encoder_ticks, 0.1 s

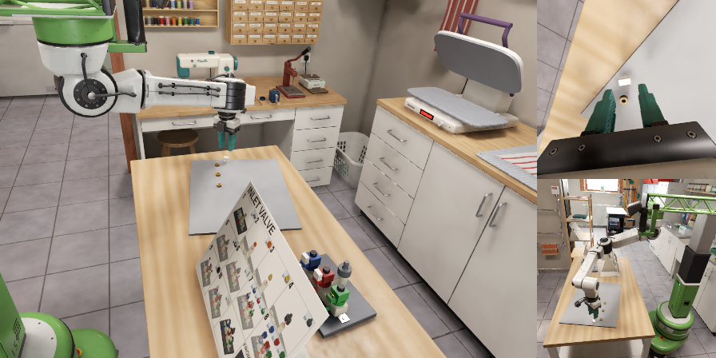R joints -15 79 -104 58 -92 73 30, 732 435 84, 0 -1 -100, 70 -72 0, 36. Torso joints 566. Base. Camera 466 -865 769, 28 80 -53, 96 -29 7
1881,2949,865,2703,1004,2877,2386,36,566,0,0,2048

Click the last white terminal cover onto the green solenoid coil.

1872,2940,863,2688,999,2867,2383,36,567,0,0,2048
